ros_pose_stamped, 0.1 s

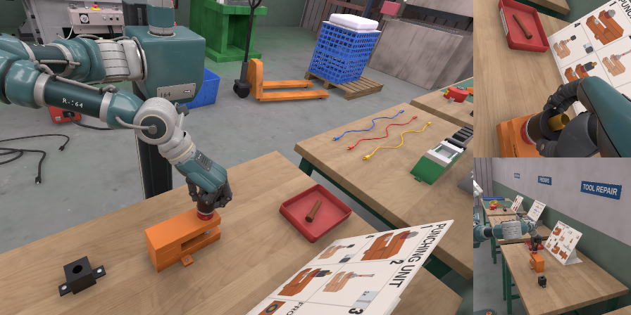R 498 -88 151, 0 -2 -100, 67 74 -1, 35, tips 14 22 124, 25 71 125, 7 72 125, -10 43 56, -22 42 51. Base. Camera 831 -312 593, -59 52 -61, 57 81 14
pose: {position: {x: 0.4976, y: -0.0883, z: 0.1514}, orientation: {x: 0.359, y: 0.933, z: -0.007, w: 0.002}}
gripper: {position: 0.0346}
thumb: {thumb_x: 0.0145, thumb_y: 0.0217, thumb_z: 0.1242}
index: {index_x: 0.0250, index_y: 0.0710, index_z: 0.1254}
middle: {middle_x: 0.0065, middle_y: 0.0717, middle_z: 0.1251}
ring: {ring_x: -0.0099, ring_y: 0.0428, ring_z: 0.0559}
little: {little_x: -0.0218, little_y: 0.0416, little_z: 0.0513}
base: {forward: 0.0000, left: 0.0000, turn_left: 0.000}

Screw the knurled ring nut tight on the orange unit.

pose: {position: {x: 0.4979, y: -0.0885, z: 0.1509}, orientation: {x: 0.512, y: 0.859, z: -0.010, w: 0.006}}
gripper: {position: 0.0200}
thumb: {thumb_x: 0.0195, thumb_y: 0.0587, thumb_z: 0.1102}
index: {index_x: 0.0215, index_y: 0.0500, index_z: 0.1193}
middle: {middle_x: 0.0059, middle_y: 0.0524, middle_z: 0.1179}
ring: {ring_x: -0.0100, ring_y: 0.0434, ring_z: 0.0556}
little: {little_x: -0.0215, little_y: 0.0416, little_z: 0.0513}
base: {forward: 0.0000, left: -0.0001, turn_left: 0.000}
